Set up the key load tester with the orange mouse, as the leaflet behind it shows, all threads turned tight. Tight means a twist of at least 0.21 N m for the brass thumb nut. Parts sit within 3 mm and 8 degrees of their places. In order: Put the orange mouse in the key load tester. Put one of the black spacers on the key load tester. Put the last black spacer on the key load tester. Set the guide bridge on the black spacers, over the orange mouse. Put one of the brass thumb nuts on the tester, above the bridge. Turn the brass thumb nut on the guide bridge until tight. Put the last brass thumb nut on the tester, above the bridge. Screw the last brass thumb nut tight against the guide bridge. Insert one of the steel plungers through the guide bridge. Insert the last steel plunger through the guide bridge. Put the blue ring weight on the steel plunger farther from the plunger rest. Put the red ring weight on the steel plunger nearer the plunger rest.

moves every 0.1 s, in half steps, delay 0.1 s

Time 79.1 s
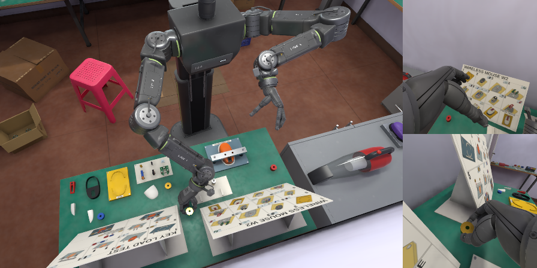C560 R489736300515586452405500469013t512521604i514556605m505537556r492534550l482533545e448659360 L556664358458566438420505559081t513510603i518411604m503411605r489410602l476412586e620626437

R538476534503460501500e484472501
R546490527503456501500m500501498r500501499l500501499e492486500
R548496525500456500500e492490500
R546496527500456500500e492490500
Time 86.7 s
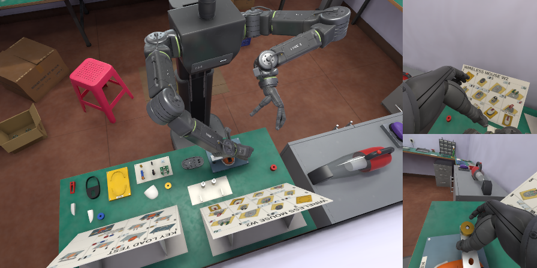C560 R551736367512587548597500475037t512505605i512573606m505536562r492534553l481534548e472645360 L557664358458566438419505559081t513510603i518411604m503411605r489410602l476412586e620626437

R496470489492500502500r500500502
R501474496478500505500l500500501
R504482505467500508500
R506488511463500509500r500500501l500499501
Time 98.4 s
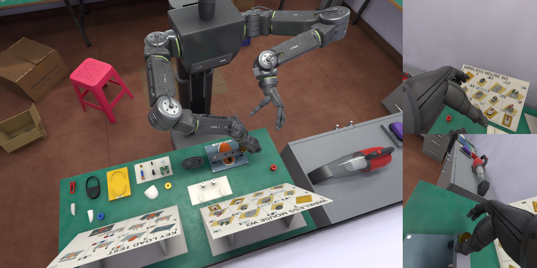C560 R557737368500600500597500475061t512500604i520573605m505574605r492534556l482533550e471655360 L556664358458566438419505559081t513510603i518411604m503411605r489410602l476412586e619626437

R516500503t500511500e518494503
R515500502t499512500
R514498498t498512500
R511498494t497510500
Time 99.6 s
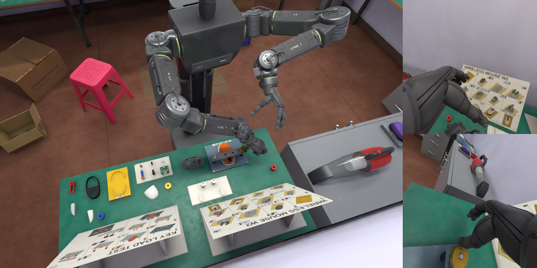C560 R563737365500600500597500475049t513512604i520573605m505574605r492534556l482533550e477654361 L557664358458566438419504559081t513510603i518411604m503411605r489410602l476412586e620626437

R489500487t495492499
R486500488t496491499
R484500490t496489500
R483500493t498488500
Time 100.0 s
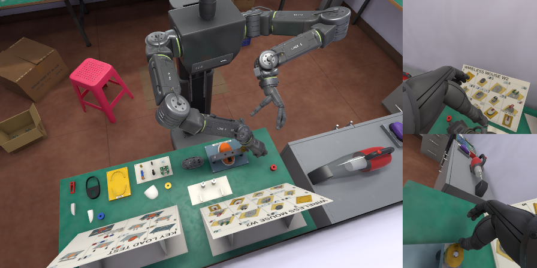C560 R562737363500600500597500475049t510512604i520573605m505574605r492534556l482533550e476653361 L557664358458566438419504559081t513510603i518411604m503411605r489410602l476412586e620626437

R480500498t499487500
R479500500t502488499
R480500502t504488499
R483500505t506489499
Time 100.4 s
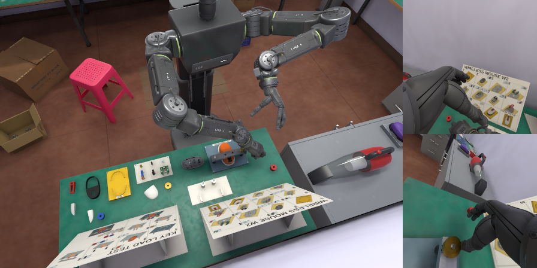C560 R559737361500600500597500476055t507505604i520573605m505574605r492534556l482533550e474653360 L557665358458566438420504559081t513510603i518411604m503411605r489410602l476412586e620626437

R484500509t507491499
R485500513t507491499
R485500513t507493500
R487498512t508499500
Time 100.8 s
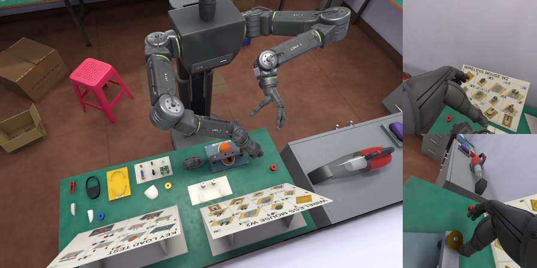C560 R557737362500600500597500476064t510497603i520573605m505574605r492534556l482533550e471653360 L556664358458566438420505559081t513510603i518411604m503411605r489410602l476412586e620626437

R492500513t506503501
R496500514t504505500
R498500515t502506501
R498498515t501507500
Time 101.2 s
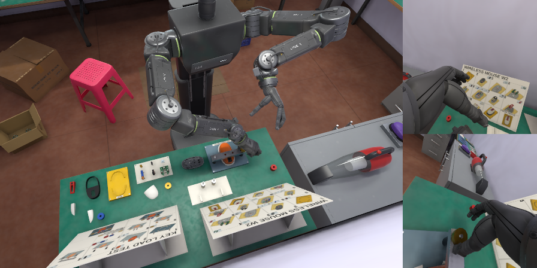C560 R556737364500600500597500475063t515498604i520573605m505574605r492534556l482533550e470654360 L556664358458566438419505559081t513510603i518411604m503411605r489410602l476412586e620626437

R502498514t501507500
R507498515t501508500
R509498516t501507500
R511498515t502508500
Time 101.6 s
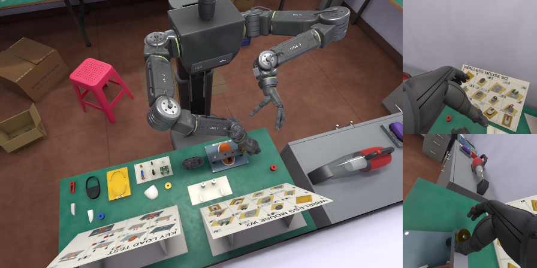C560 R556737366500600500597500475060t511501604i520573605m505574605r492534556l482533550e470655360 L556664358458566438420505559081t513510603i518411604m503411605r489410602l476412586e619626437

R514498512t504509500
R518498511t506510501e518498503
R521498508t507511501e522496504
R523498505t507513500
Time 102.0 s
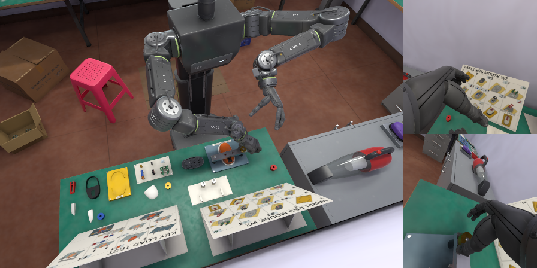C560 R557737368500600500597500476062t509498604i520573605m505574605r492534556l482533550e472655360 L556664358458566438420505559081t513510603i518411604m503411605r489410602l476412586e619626437

R518498505t508516500
Rt506518500
hold
Rt497500501
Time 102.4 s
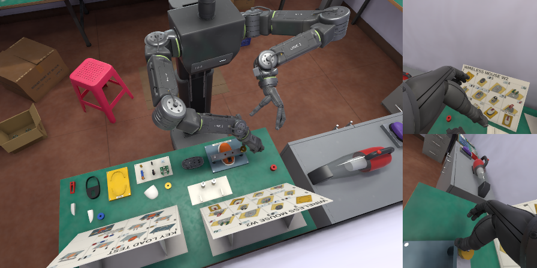C560 R560737369500600500597500476049t518512604i520573605m505574605r492534556l482533550e474655360 L557664358458566438419504559081t513510603i518411604m503411605r489410602l476412586e620626437

R496498501t496493501
Rt496492500
Rt495493500
Rt495493499
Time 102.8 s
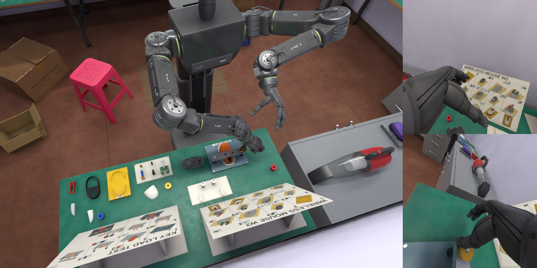C560 R560737369500600500597500475052t516509605i520573605m505574605r492534556l482533550e474655360 L557664358458566438419505559081t513510603i518411604m503411605r489410602l476412586e620626437

R498500507t496502500i500496500m500495500
R498500521t497503500
R488498523i500496500m500495500
R473496506t500503500i500499500m500499500
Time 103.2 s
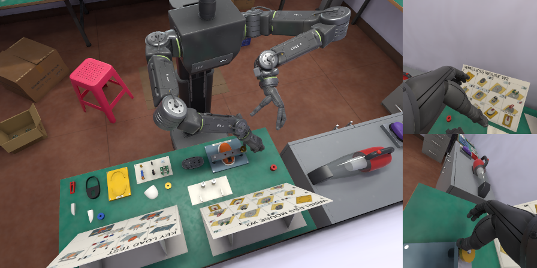C560 R560737371500600500597500475046t513510605i520569605m505569605r492534556l482533550e474656360 L557664358458566438419504559081t513510603i518411604m503411605r489410602l476412586e620626437

R461496489t500510499i500496500m500496500r500500498l501500499
R456498480t500502500i500499500m500499500r500500499l501500500
R461498483t500498500i500499500r500500501
R471498486t498494500r500500501
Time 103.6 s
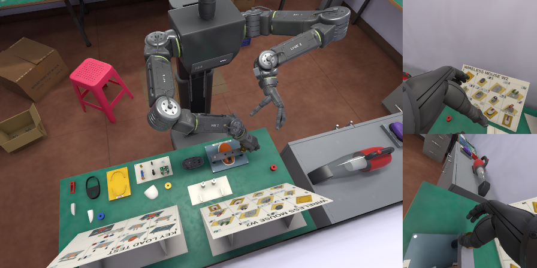C560 R554737369500600500597500475039t515515605i520567606m505567605r492534555l482533550e467655359 L557664358458566438420505559081t513510603i518411604m503411605r489410602l476412586e620626437

R481498491
Rt499499500
R496500499
hold
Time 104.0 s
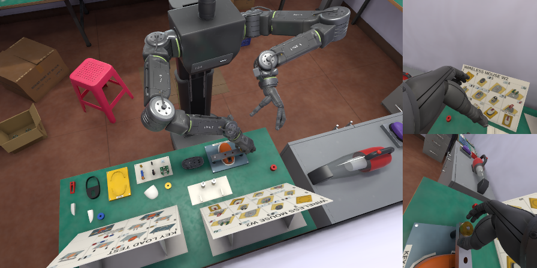C560 R551737367500600500597500475044t513511605i520567605m505568605r492534556l483533550e465655359 L557664358458566438419504559081t513510603i518411604m503411605r489410602l476412586e620626437

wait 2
Rt500503500i500497500m500498500
Rt500505500i500495500m500495500
Rt500505500i500495500
Rt500505500i500495500m500495500
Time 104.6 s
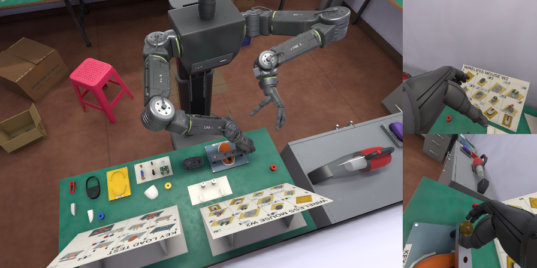C560 R551737367500600500597500475035t513515605i520563606m505563605r492534556l483533550e465655359 L557664358458566438419505559081t513510603i518411604m503411605r489410602l476412586e620626437

Rt500504500i500494500m500495500
Rt500504500i500494500
Rt500504500i500494500m500496500
Rt500505500i500494500m500496500
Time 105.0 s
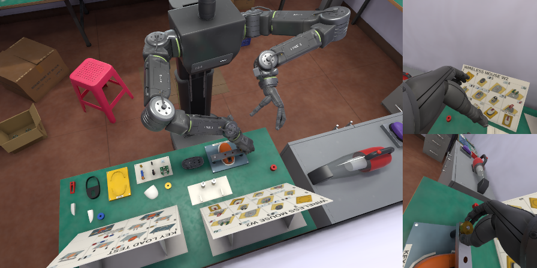C560 R551737367500600500597500475025t513520605i520556606m505558605r492534556l483533550e465655359 L557664358458566438419505559081t513510603i518411604m503411605r489410602l476412586e620626437

Rt500505500i500499500m500496501
Rt500500499m500498500
Rt500509498i499494498m500497499r500500499l500500499
Rt501517495i499489497m500493497r500500497l500500498
R496498501500502500500m500493497
R496498501500516500500m500493497l501500498e498510501
R498498501500532500500r500500498l501500498
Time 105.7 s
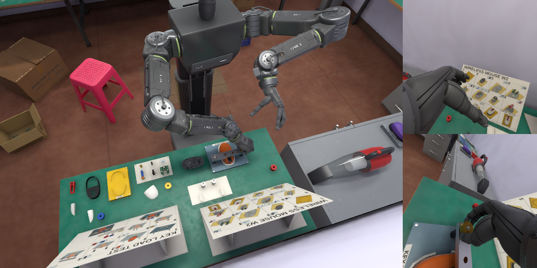C560 R551737367500600500596500473021t513522604i521555606m505557605r492534553l482533548e464655359 L557664358458566438419504559081t513510603i518411604m503411605r489410602l476412586e620626437

R498498501498542501500t501517495i498490497m499492497r500500498
R498498501498546501500t502517495r500500498l500500498
R498498501500546500500t504519494i498489496m499490496r500500498l500500498
R497498499499546498500t507521493i497488496m499488495r500500498e514522504
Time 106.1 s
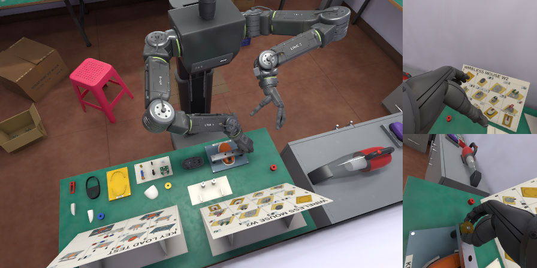C560 R551737367500600500587500451021t509522604i521554605m505558605r492534551l483533546e465662360 L557664359458566438419504559081t513510603i518411604m503411605r489410602l476412586e620626437

R496498499499546498500t508522493r500500498l500501498
R496498499500546500500t509522493r500501498
R496498499500546500500
R496498499498548501500
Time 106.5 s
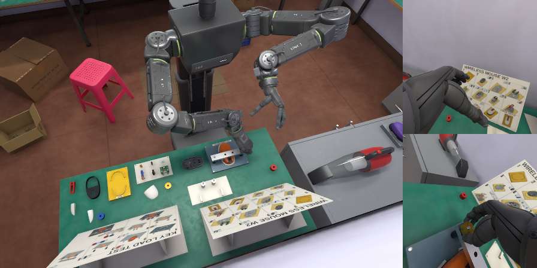C560 R551737367500600500567500426020t508522604i521554605m504557605r492534548l482534544e468665361 L557664358458566438419504559081t513510603i518411604m503411605r489410602l476412586e620626437

R496498499498548501500t511522493i497488496r499501499l500501499e533508506
R496498499500548500500e544488505
R496498499500548500500e552470505
R496498501500544500500t512522492i496486495r500501499e554466506
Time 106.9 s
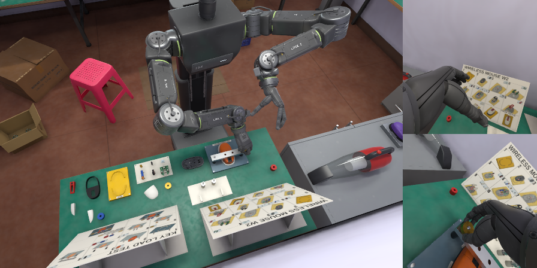C560 R551737367500600500546500411020t508522604i521555605m504555604r491535548l482535543e475665362 L557664358458566438419504559081t513510603i518411604m503411605r489410602l476412586e620626437

R499498503499530503500
Rt513522492m500491497
hold
R499498503500502500500t516522492
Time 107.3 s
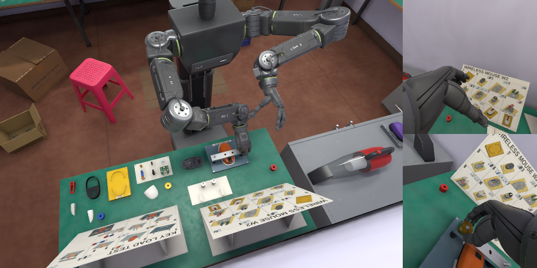C560 R551737367500600500531500405019t507523604i520555605m504555604r491536547l482535543e480662362 L557665358458566438419504559081t513510603i518411604m503411605r489410602l476412586e619626437

hold
R499496503t512517495i498489497m500493497
Rt504506499i499496499m500498499e506488500
R499494503t500499500i500501500m500501500
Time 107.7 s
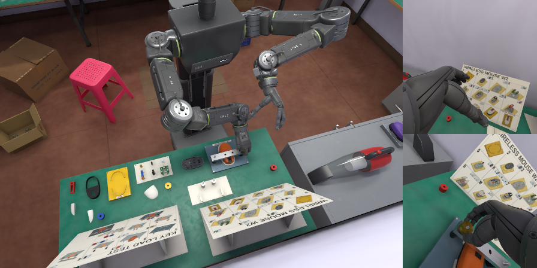C560 R551737367500600500531500405020t507523604i521555606m505556605r492536547l482535543e480661362 L557664358458566438419505559081t513510603i518411604m503411605r489410602l476412586e620626437

Rt500499500m500501500
Rt501498500i500502500m500502500
Rt501498500i500502500m500502500
Rt502494500i499506500m500505500r500499501l500500501
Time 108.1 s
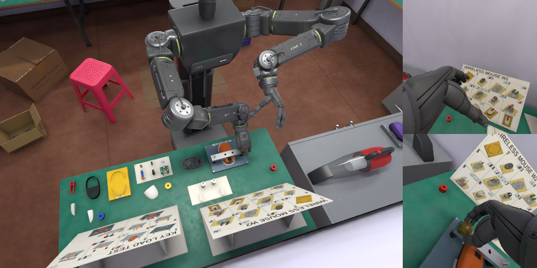C560 R551736367500600500530500405025t507520604i521558606m505558605r492536547l482535543e480660362 L557664358458566438419505559081t513510603i518411604m503411605r489410602l476412586e620626437

Rt503490500i499510499m500510500r500498503l501498502
Rt504492500m500508500r500499505l500499504
Rl500499503
Rt502498500r500500502
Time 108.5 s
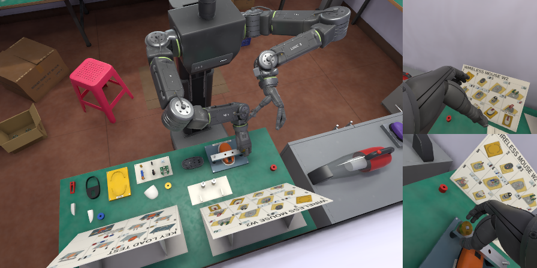C560 R551736367500600500530500405043t511511604i520567605m505567605r492534551l482533546e480660362 L557664358458566438419504559081t513510603i518411604m503411605r489410602l476412586e620626437

Rr500500502l500500501
R497498499l500500501
Rt501500500r500500502l500500501
Rr500500502l500500501
Rl501500501
